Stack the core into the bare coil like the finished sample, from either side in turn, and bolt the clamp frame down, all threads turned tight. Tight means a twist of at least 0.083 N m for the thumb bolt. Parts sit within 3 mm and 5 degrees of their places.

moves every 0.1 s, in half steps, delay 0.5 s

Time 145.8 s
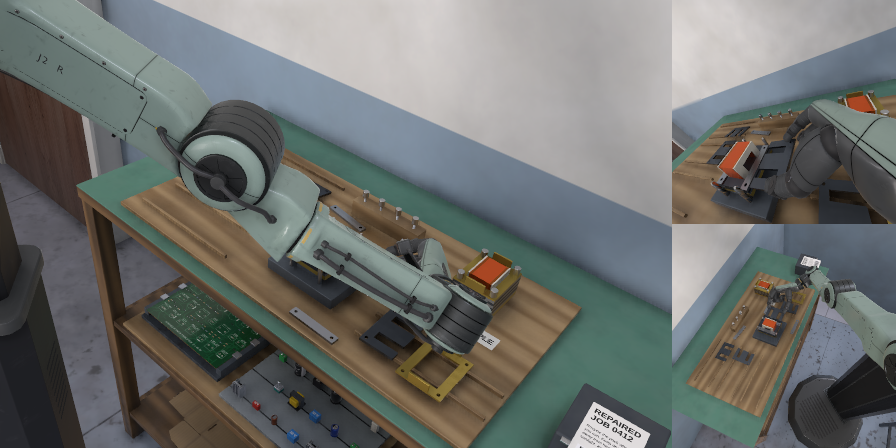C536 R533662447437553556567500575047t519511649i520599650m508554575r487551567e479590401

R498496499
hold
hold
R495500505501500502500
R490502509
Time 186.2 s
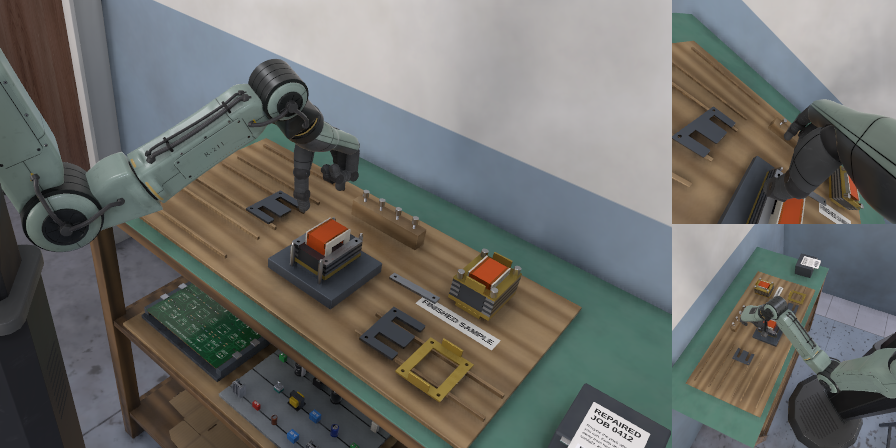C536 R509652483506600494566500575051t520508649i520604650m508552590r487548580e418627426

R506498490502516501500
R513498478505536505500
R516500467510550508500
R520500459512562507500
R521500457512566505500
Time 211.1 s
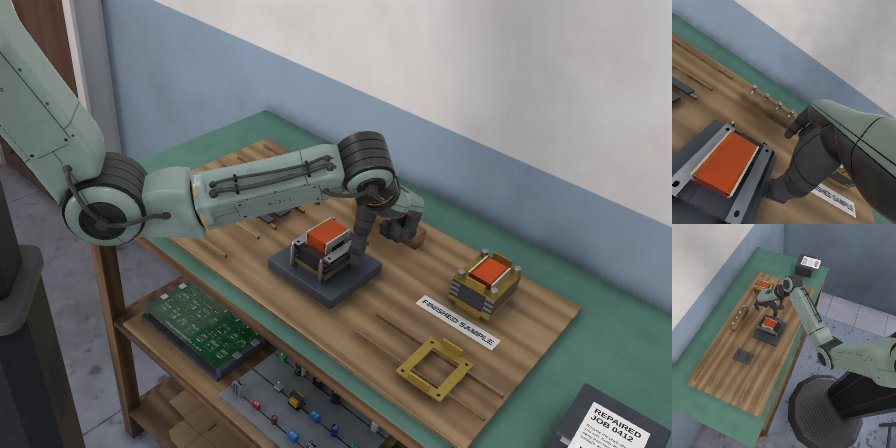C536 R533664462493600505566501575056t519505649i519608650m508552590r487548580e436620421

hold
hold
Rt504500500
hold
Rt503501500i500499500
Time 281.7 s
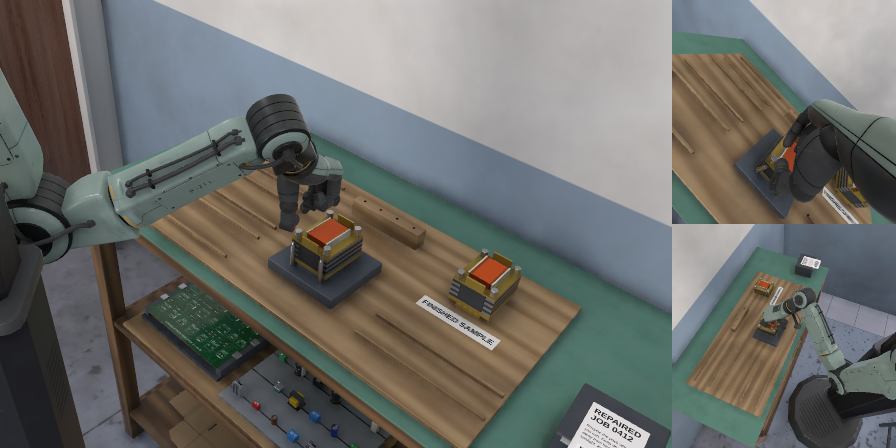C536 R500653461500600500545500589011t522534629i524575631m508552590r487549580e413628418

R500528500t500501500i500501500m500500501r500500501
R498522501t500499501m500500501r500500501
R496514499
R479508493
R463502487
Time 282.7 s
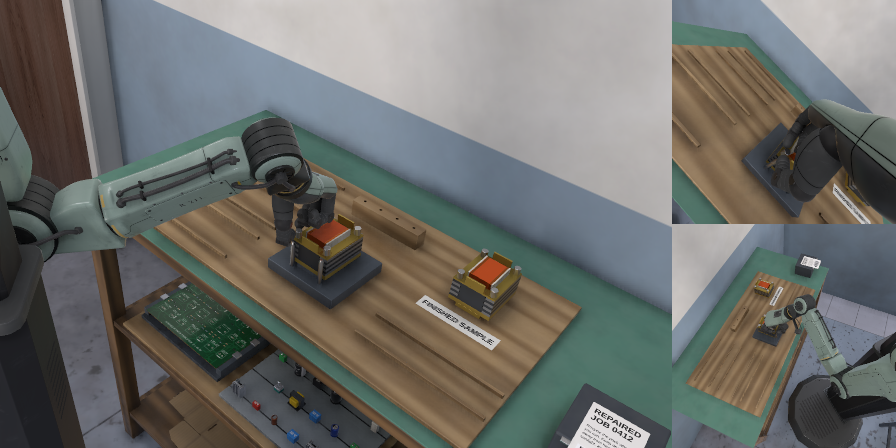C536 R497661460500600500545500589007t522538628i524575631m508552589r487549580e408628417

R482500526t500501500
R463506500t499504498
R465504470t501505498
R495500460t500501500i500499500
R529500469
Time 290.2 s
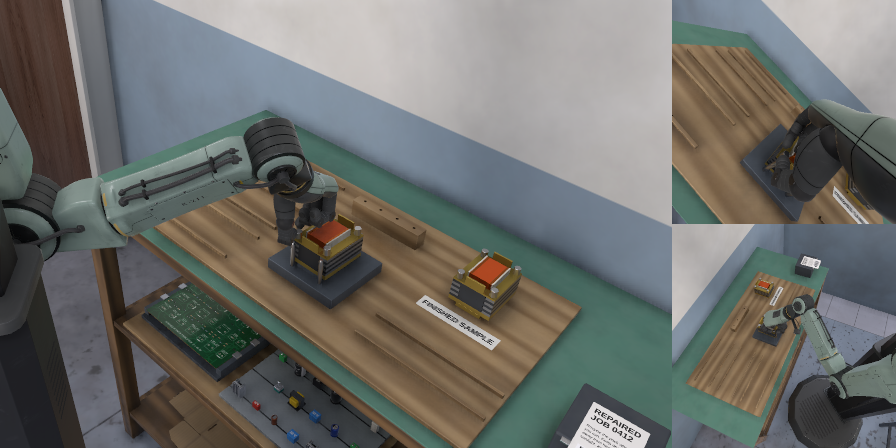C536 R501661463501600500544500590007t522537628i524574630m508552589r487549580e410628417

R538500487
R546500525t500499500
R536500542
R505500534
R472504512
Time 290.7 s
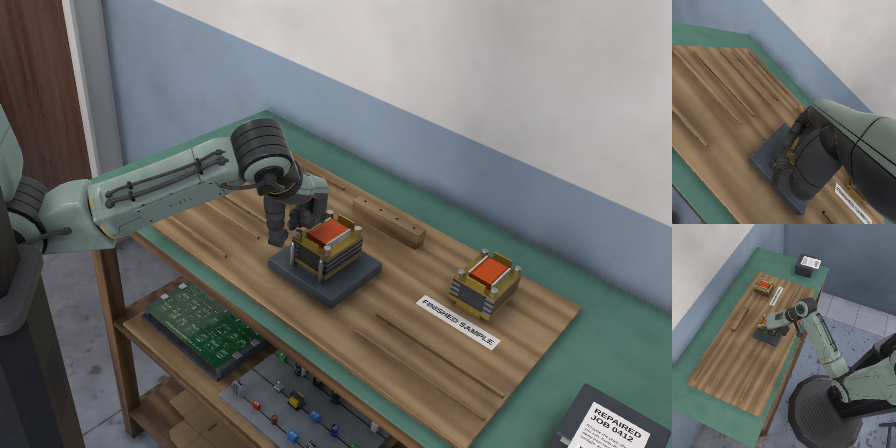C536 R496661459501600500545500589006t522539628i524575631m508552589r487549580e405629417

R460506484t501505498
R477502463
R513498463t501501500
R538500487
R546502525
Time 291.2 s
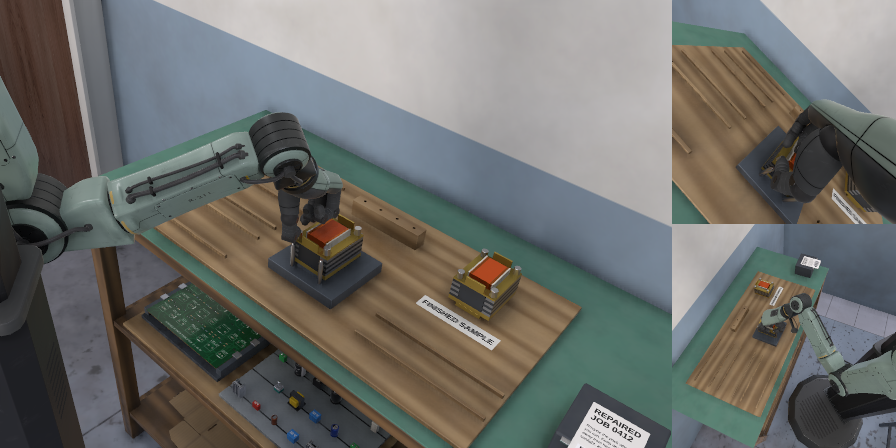C536 R500661463500600500545500589010t521535630i524575631m508552589r487549580e411628418

R536500542t500499500
R505498534i498504502
R472502512i500501500
R462506483t500505498
R477502463
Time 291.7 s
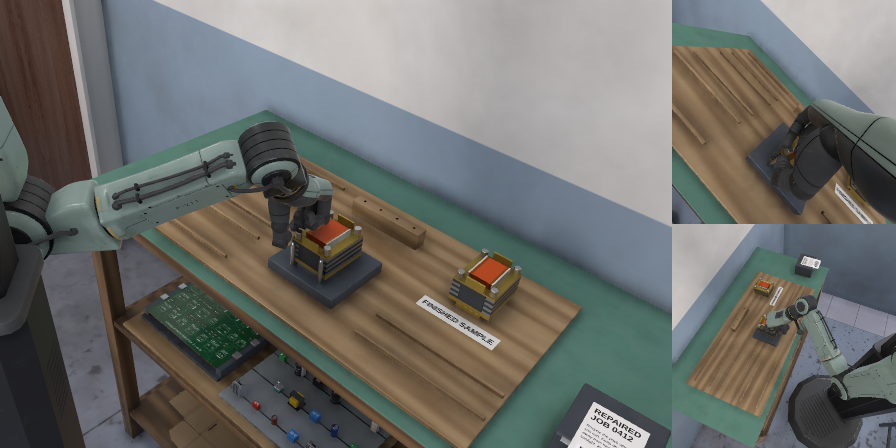C536 R497661459500600501544500590005t523539628i525573629m508552589r487549580e408629417

R513498463t500501500
R538500487
R544502525t500499500i499499500
R536500542i499502502
R505498534i498503502
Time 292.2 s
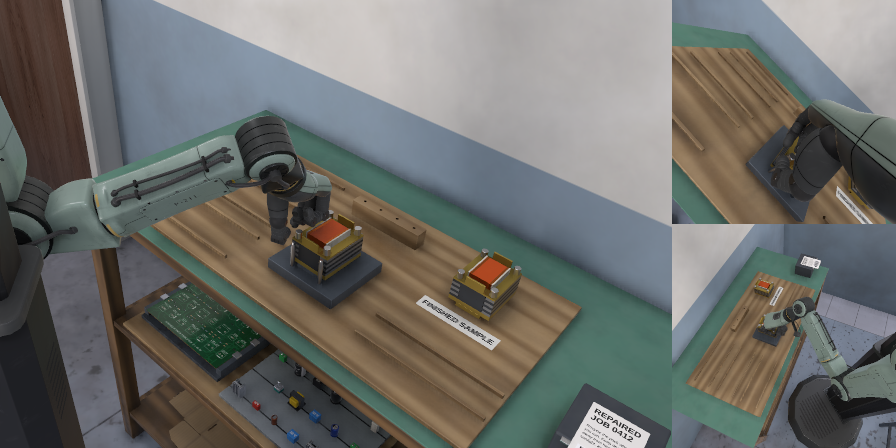C536 R496661461500600500545500589007t522538629i524575631m508552589r487549580e406629417

R472502512
R462506483t501505498
R477502463
R513500463t500501500
R536500488t500499500
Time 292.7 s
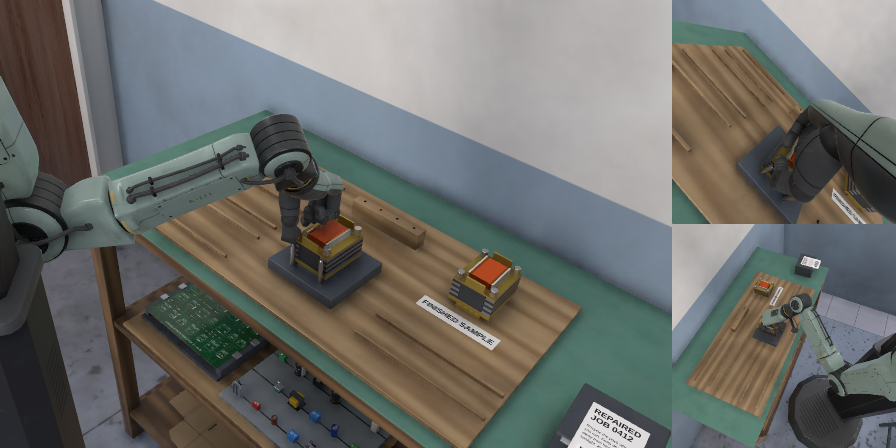C536 R501661463500600500545500589010t523534630i524574630m508552589r487549580e411628418

R546500525
R538500541
R503500534
R472502512t499504499i500501500
R462506483
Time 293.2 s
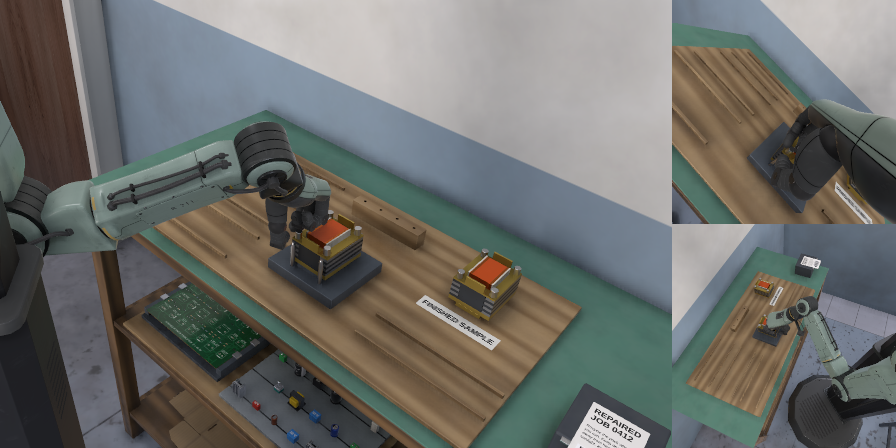C536 R496661459500600501544499590006t522539629i524574630m508552589r487549580e406629416

R477502463
R513500463
R536500486
R544500523
R536500542
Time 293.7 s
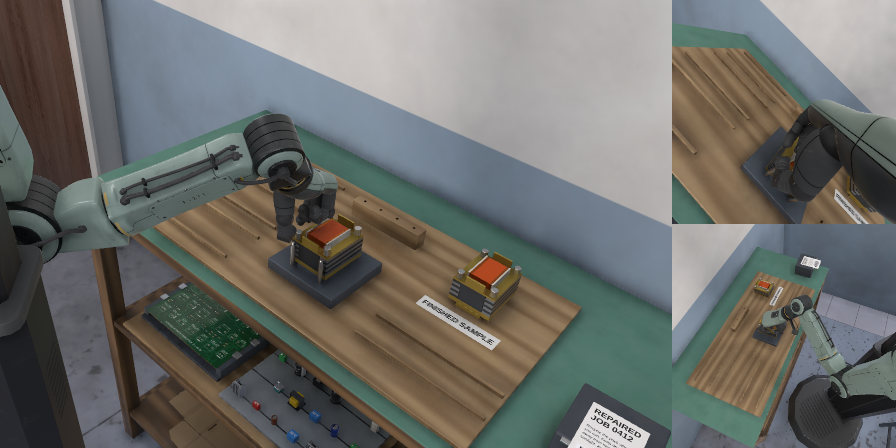C536 R498661463500600500545500589007t522537629i524575631m508552589r487549580e409628418

R503500534
R472502512
R462504481
R477502461
R513500463
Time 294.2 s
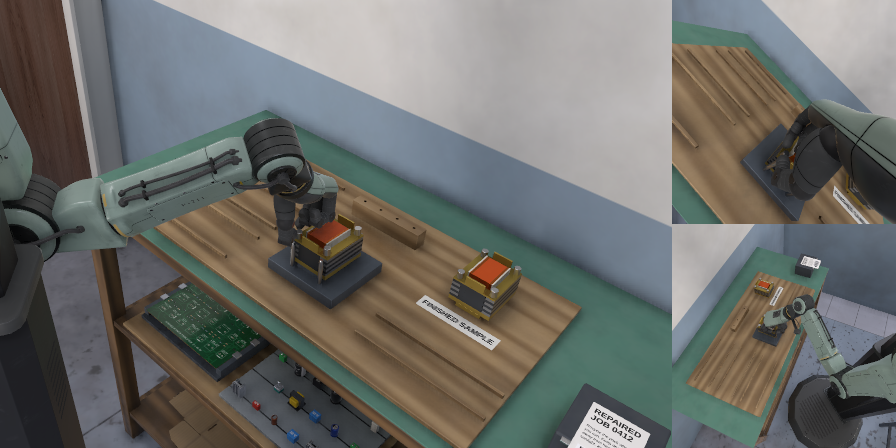C536 R501661462501600500544500590007t522538629i524574630m508552589r487549580e410628417

R536500488
R544502525
R539500543
R508498535
R472502512
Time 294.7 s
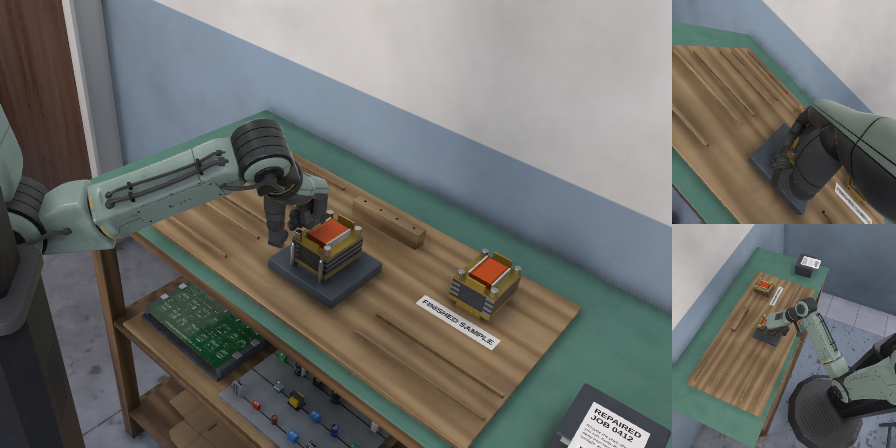C536 R496661459501600500545500589006t522538629i524575631m508552589r487549580e405629416

R462504481
R477502461
R513500463
R536500488
R544500525
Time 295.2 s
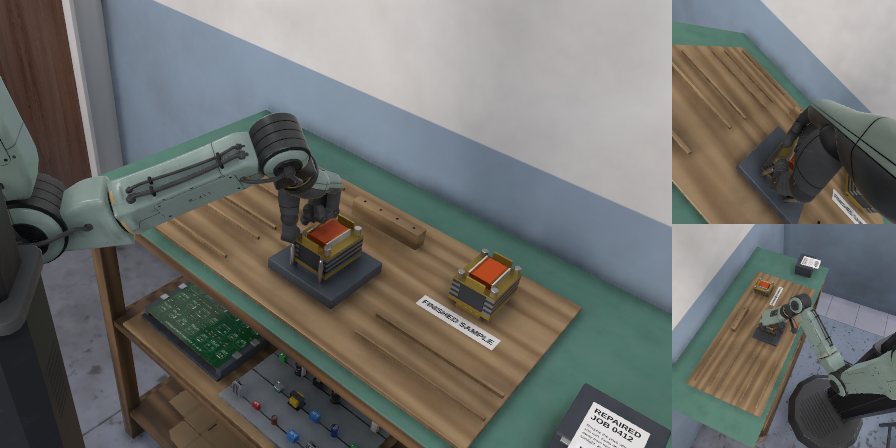C536 R500661464500600500545500589011t521534630i524575631m508552589r487549580e411628418

R536498542
R503498534
R478502525
R481504520t501506498
R492504515
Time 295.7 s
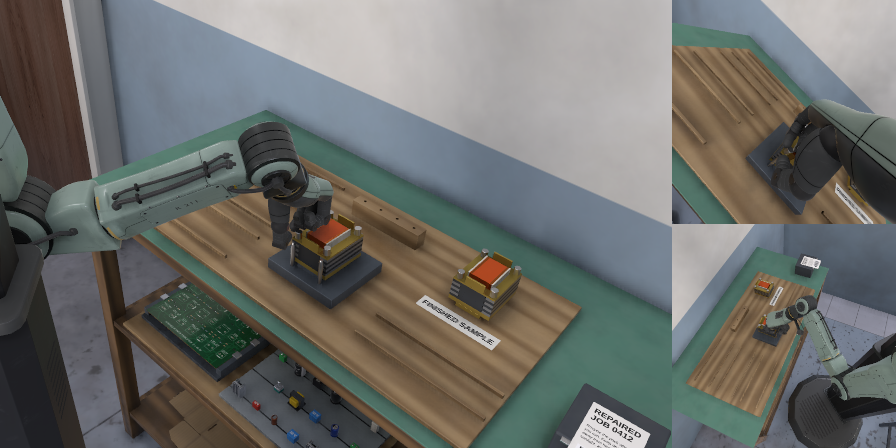C536 R497661459500600501544500590005t522538629i525573629m508552589r487549580e408629417

Rt501501499
Rt500499500
hold
hold
R496500501
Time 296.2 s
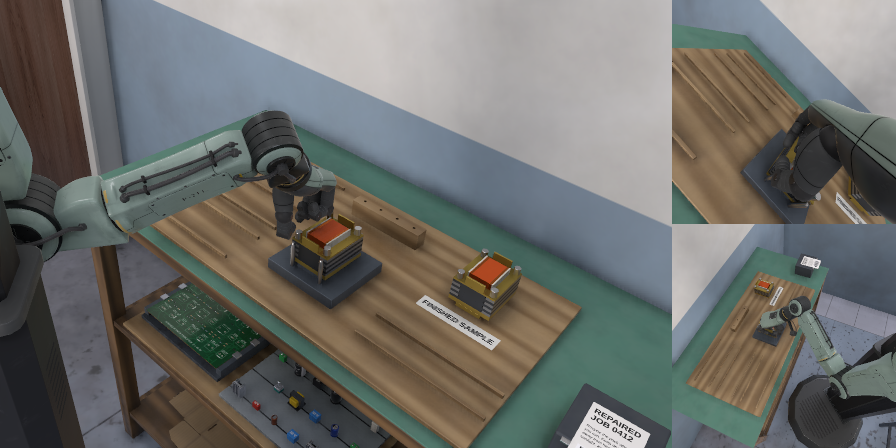C536 R498661466500600500545500589007t522538629i524575631m508552589r487549580e409628418

R498500501
hold
hold
hold
R486500473
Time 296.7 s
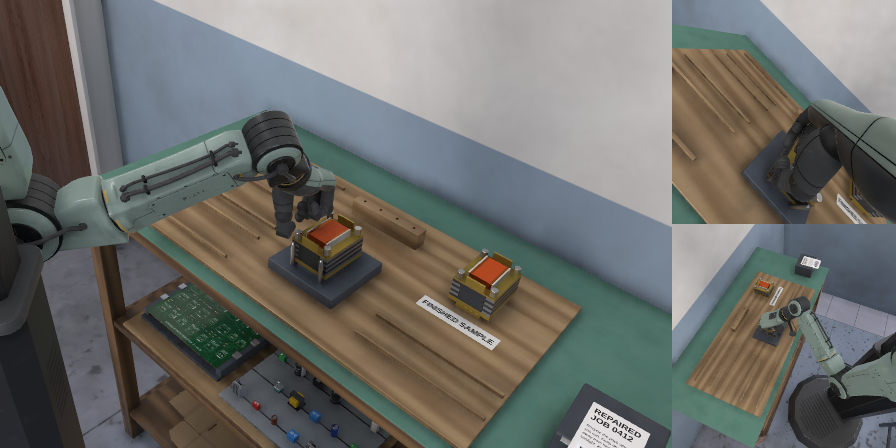C536 R498661466500600500545500589007t522538629i524575631m508552589r487549580e409628418

R477500448
R501500452
R530500475
R541500514
R544500540i499500501
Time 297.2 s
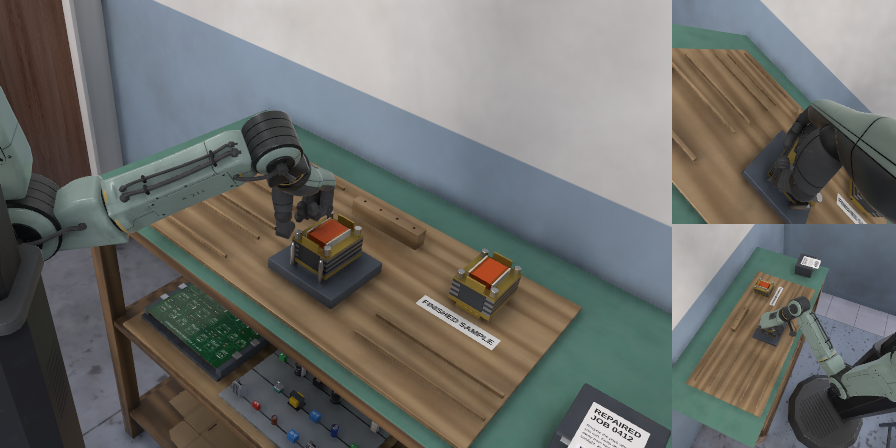C536 R498661466500600500545500589007t522538629i524575631m508552589r487549580e409628418

R523498537i498504503
R481500522i499501501
R464502496t500504498
R466502468t501504498
R498500461t500501500
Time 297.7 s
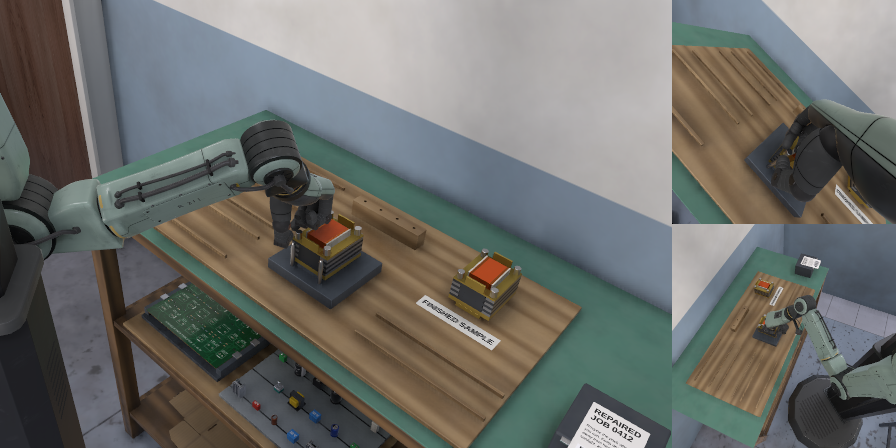C536 R499661461501600500544500590005t522538629i525572629m508552589r487549580e409628417

R532500473
R542502511
R544500540
R523498537i498505502
R483500521t500501500
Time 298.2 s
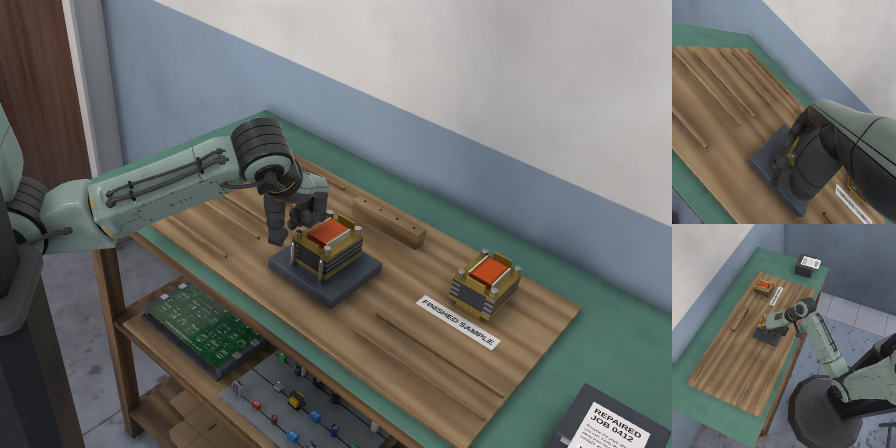C536 R495661460501600500545500589006t522539628i524575631m508552589r487549580e405629417

R465504493
R466502466t502504498
R497500459t501501499
R530500475
R541500514
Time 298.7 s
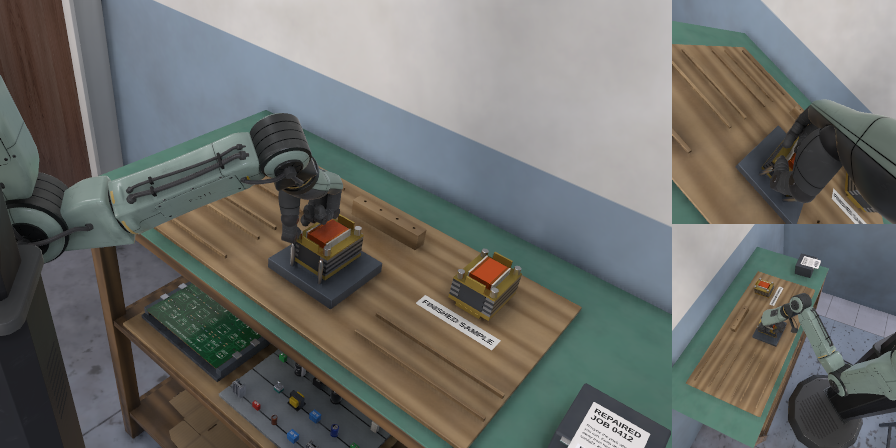C536 R500661463500600500545500589010t521535630i524575631m508552589r487549580e411628418

R546500539
R523496539i498505503
R482500524
R463502494
R466502466t501504498
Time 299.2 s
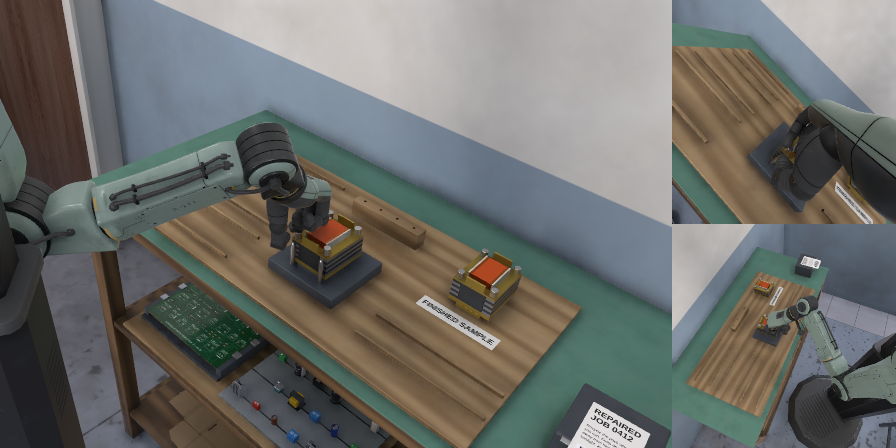C536 R497661459499600500544500590005t522538628i525572629m508552589r487549580e407629417

R496500462t500501500
R529500476i500499499
R542502511
R546500539
R523496539i498505503
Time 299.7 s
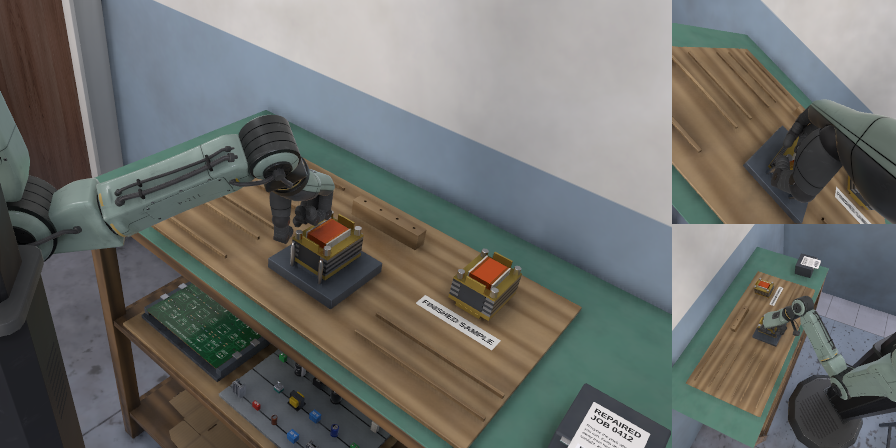C536 R496661462500600500545500589007t522538629i523575631m508552589r487549580e407629417

R481500522
R463504494t500505498
R466502466t501504498
R497500459t500501499
R530500475
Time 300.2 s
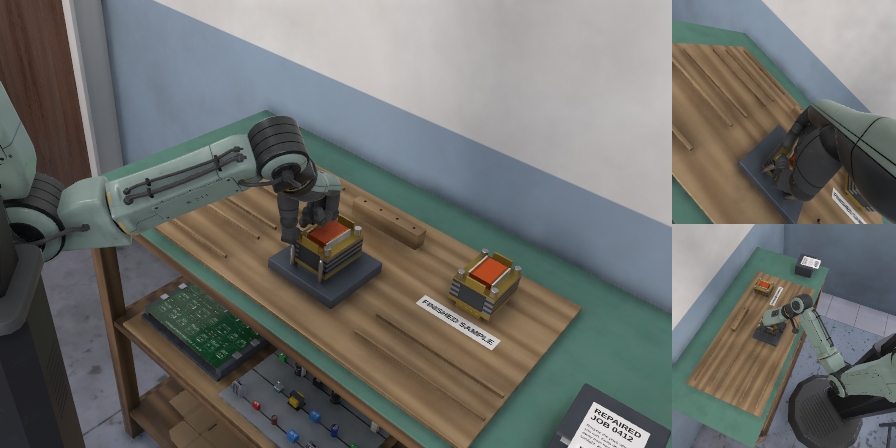C536 R501661463500600499544500590010t523534630i524573630m508552589r487549580e411628418

R543500513t500499500
R546500539
R523496539
R484500523
R463502494t500504498
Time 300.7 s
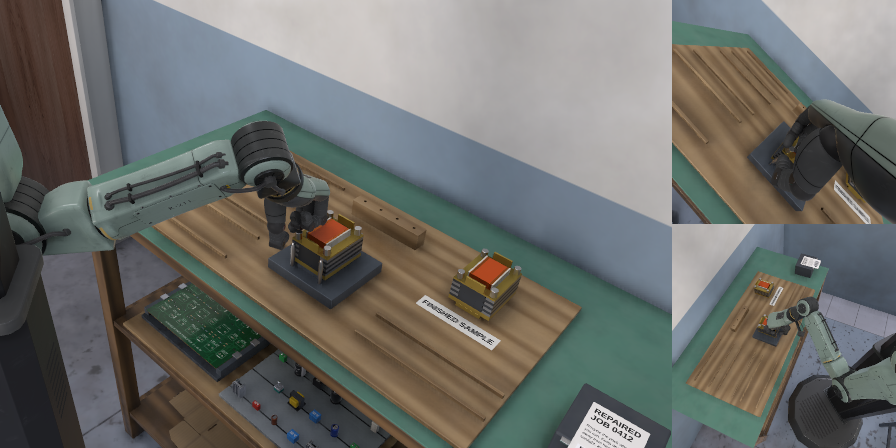C536 R496661458500600501544499590006t522539628i524575631m508552589r487549580e405629416

R464502466t502504498
R496500462
R530500475t501500500
R543502513
R546500539
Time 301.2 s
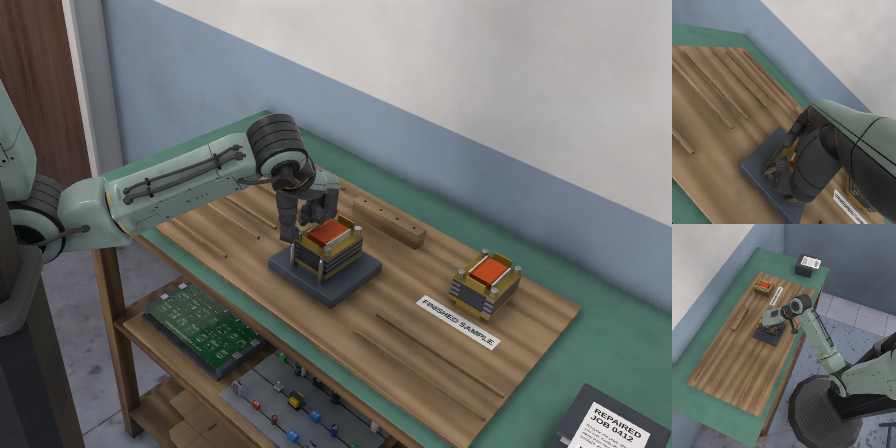C536 R500661464500600500545500589010t521535630i524575631m508552589r487549580e410628418

R523496539
R484500523t499500500
R463502494t500505498
R464502466
R497500459
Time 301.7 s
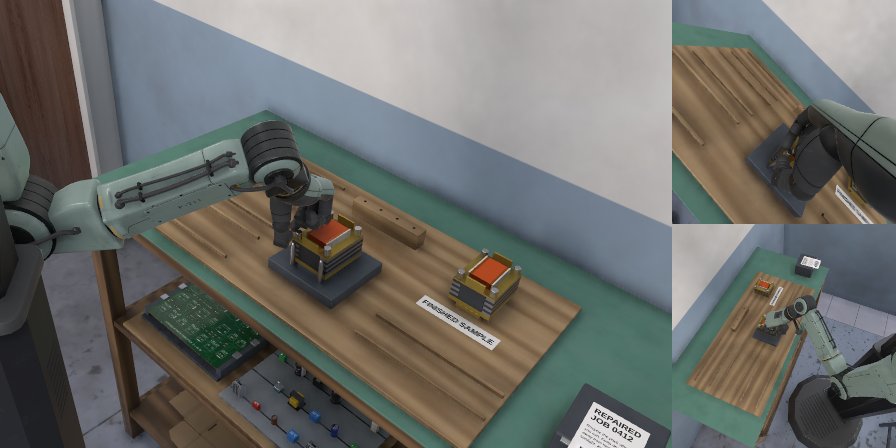C536 R499662461500600500544500590004t523538628i525569628m508552589r487549580e408628417

R530500475t500499500
R543502513t500499500
R546500539
R523496539
R484498523
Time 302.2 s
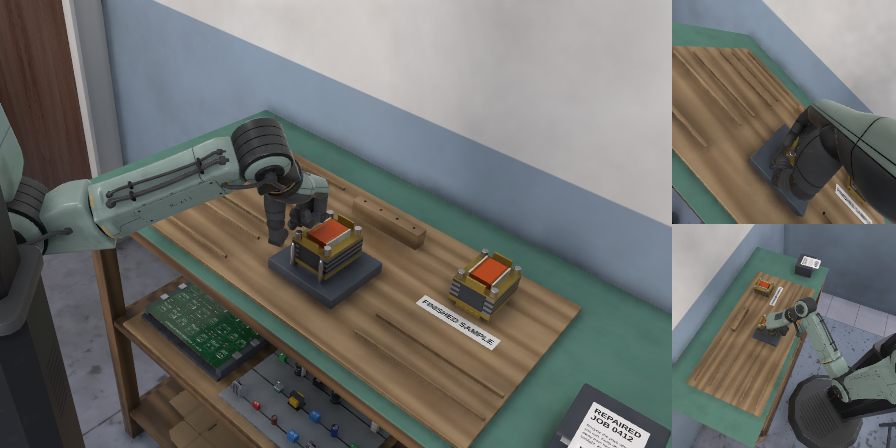C536 R495661459501600500545500589006t522539628i524575631m508552589r487549580e405629417

R463502494
R466502466t501504498
R498500461t500501500
R529500476
R543502513
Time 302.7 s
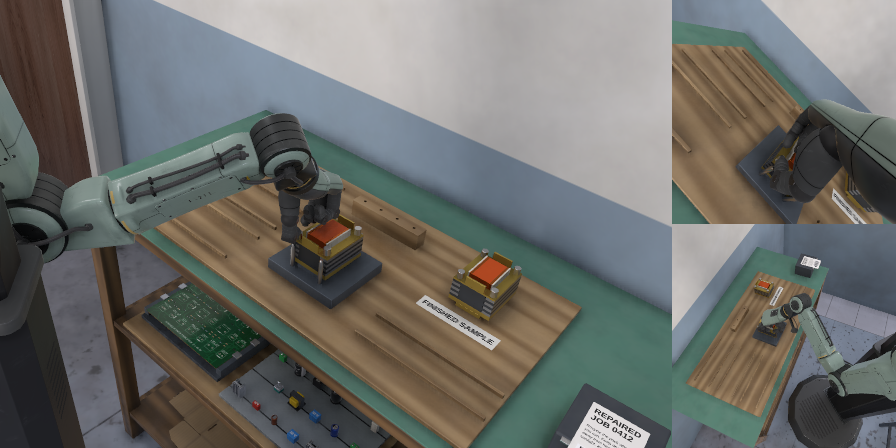C536 R500661463500600500545500589010t521535630i524575631m508552589r487549580e411628418

R546500539
R523496539
R486500525
R478502504t500505498
R488502485t503505498
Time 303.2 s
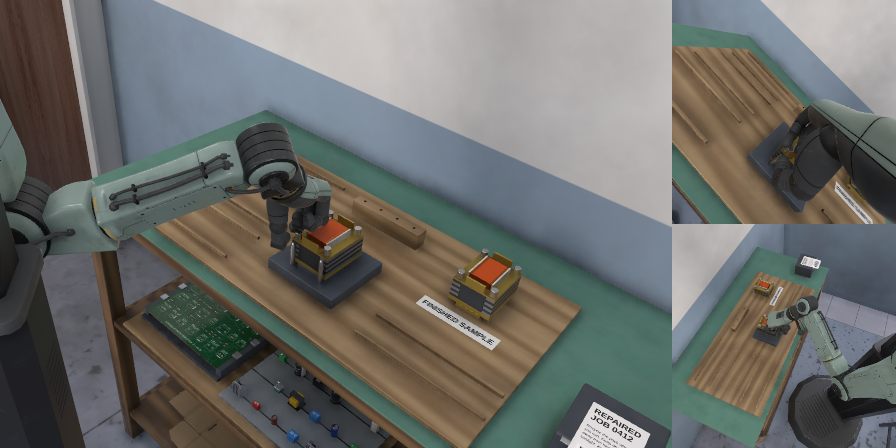C536 R497661459499600501544500590005t522538629i525572629m508552589r487549580e407629417

R496500485
R500500494t501500500
R503500497t500499500
hold
R498500501
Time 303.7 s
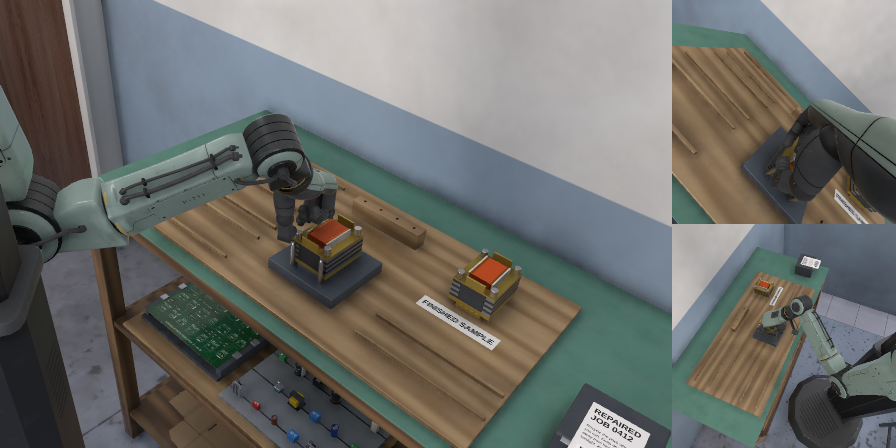C536 R498661463500600500545500589007t521538629i524575631m508552589r487549580e409628418

hold
hold
R501500502
hold
hold
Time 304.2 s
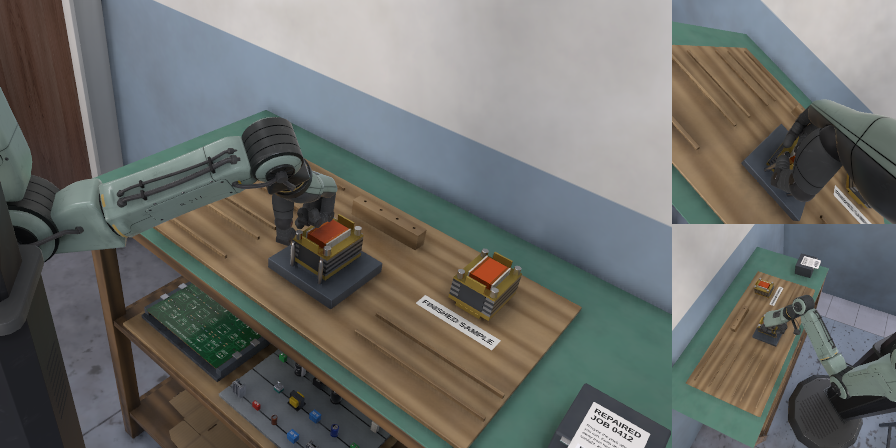C536 R498661462500600500545500589007t523538628i524575631m508552589r487549580e408628417

hold
R500488500
R504474499
R517466502
R535466505
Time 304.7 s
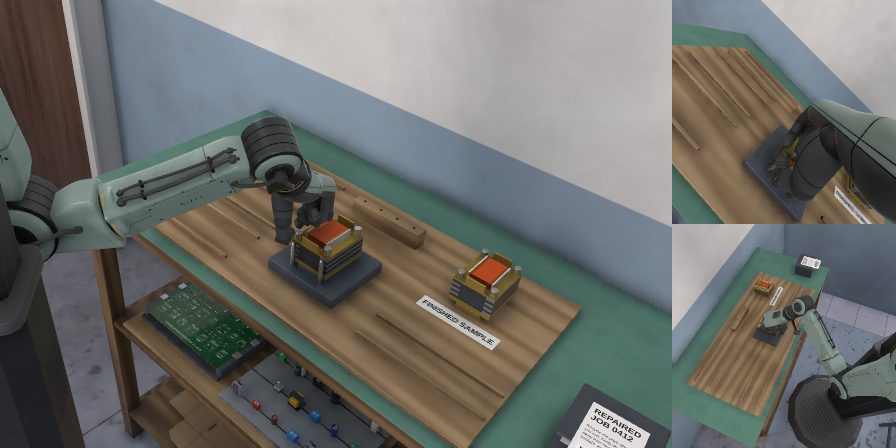C536 R498661462500600500545500589007t522538628i524575631m508552589r487549580e408628417

R560476508
R580488511
R586494512
R580496511
R560498508
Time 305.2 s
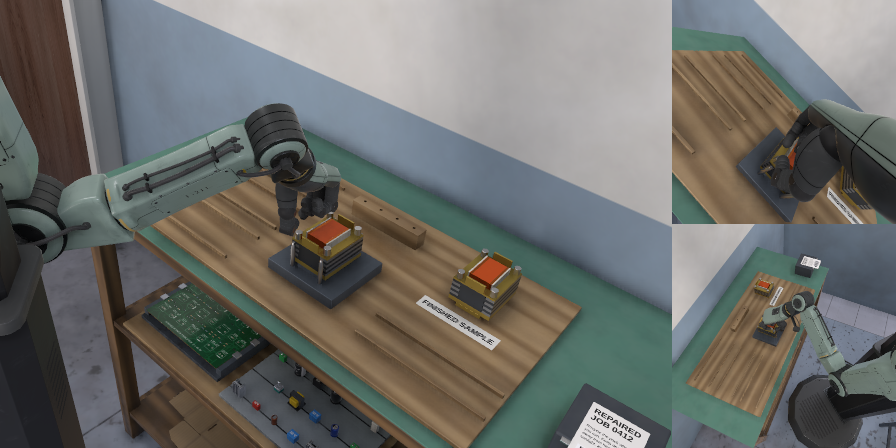C536 R501655462501600500545500589007t522538628i524575631m508552589r487549580e411628418

R537498506
R518498503
hold
hold
hold
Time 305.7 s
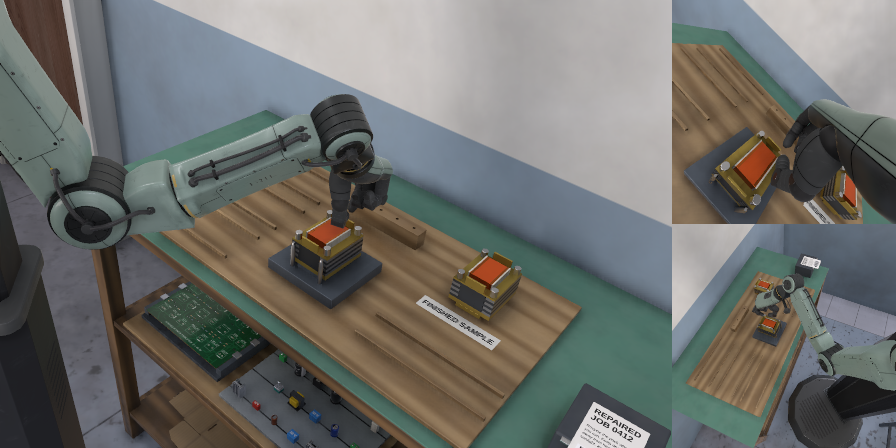C536 R522653465499600500545500589007t522538628i524575631m508552589r487549580e431622421

R498514499
R498526499
R500530500
R500528500
R500522500
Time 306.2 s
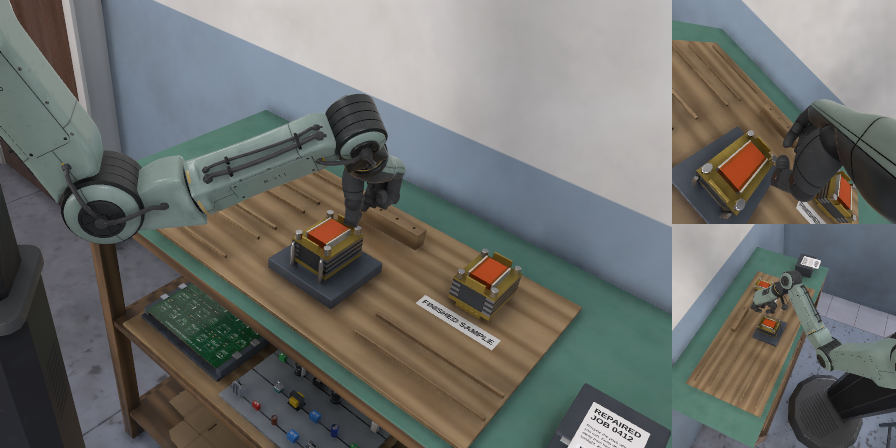C536 R525653465500600500545500589007t522538628i524575631m508552589r487549580e435620422

R502514501
R521508507
R535502513
R511498518
R475500515
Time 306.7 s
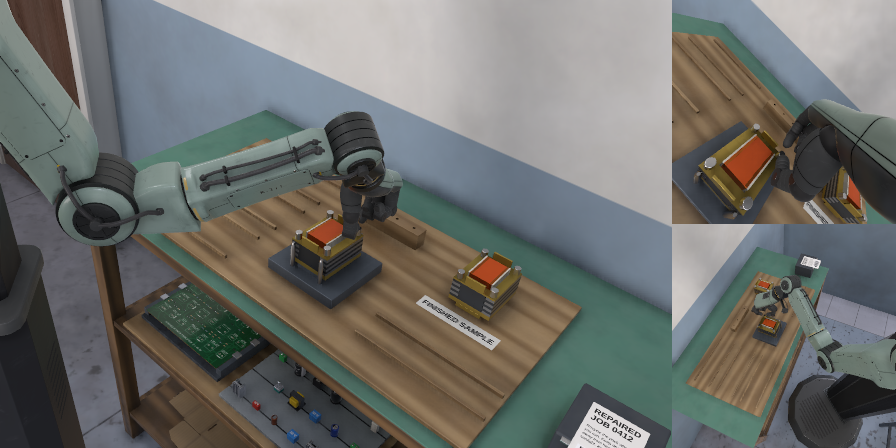C536 R525659465500600500545500589007t522538628i524575631m508552589r487549580e434621421

R459500486t502502500
R460500459t506502500
R490498457
R526502474i500498499
R541504507t500499500i501493498
